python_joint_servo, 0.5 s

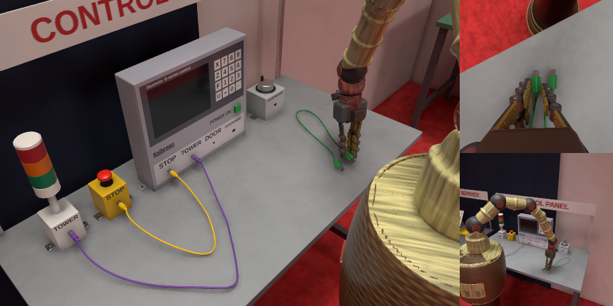R joints 67 49 41 63 -6 36 166, 241 -538 895, -12 13 -98, 74 67 -1, 19. Torso joints 484. Base. Camera 222 555 1735, 28 -72 -63, -94 -35 -2
arm.servo_j([1.168, 0.850, 0.722, 1.098, -0.106, 0.633, 2.899])
arm.gripper.move(0.019)
torso.move(0.484)
base.move(0.000, 0.000, 0.000)

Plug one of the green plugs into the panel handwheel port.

arm.servo_j([1.083, 0.729, 0.759, 1.190, -0.217, 0.533, 2.638])
arm.gripper.move(0.000)
